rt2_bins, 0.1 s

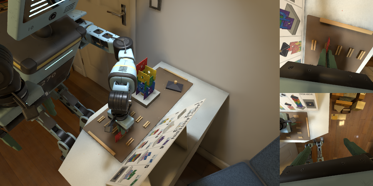R 422 -329 342, 0 0 -100, 0 -100 0, 110. L 537 -86 57, 0 0 -100, -97 25 0, 6. Base. Camera 782 -450 757, -28 64 -72, 90 43 3

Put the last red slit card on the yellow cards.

0 128 128 128 128 128 128 0 128 128 128 128 128 128 255 128 128 128
